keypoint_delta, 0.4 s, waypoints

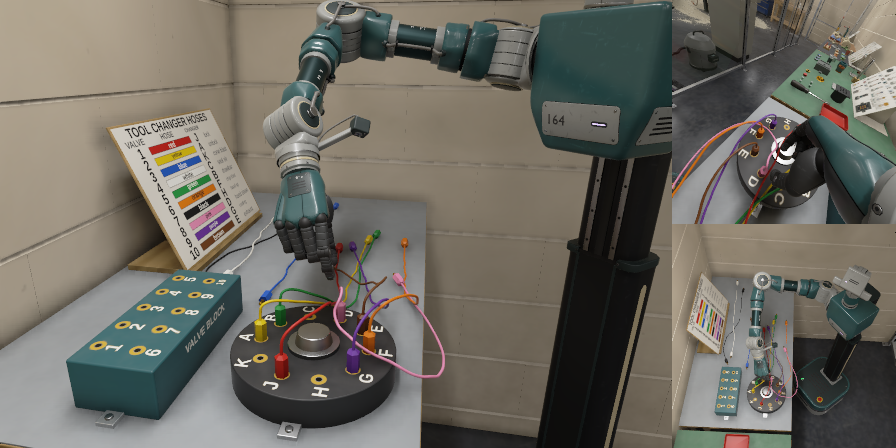R -6 271 621, 27 96 -3, -8 -1 -100, 18, tips 15 24 124, 15 70 125, 6 43 75, -10 40 67, -22 39 59. Base. Camera 404, 0 32 95, 100 -1 0

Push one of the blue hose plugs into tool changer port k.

R499479521444508506459509516t500500500i500500500m500500500r500500501l500500500 B500500500
